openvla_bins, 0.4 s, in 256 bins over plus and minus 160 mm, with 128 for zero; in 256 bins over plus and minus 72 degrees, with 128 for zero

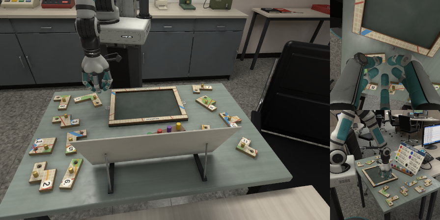R -286 -99 866, -4 78 62, -45 54 -71, 30, tips 0 -23 147, 21 -7 146, 14 18 147, -14 18 147, -21 -7 146. Base. Camera 568, 4 -79 -62

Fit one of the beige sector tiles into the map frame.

105 128 151 125 169 161 49 128 128 128 128 128 128 128 128 128 128 128 128 128 128 128 128 128 128
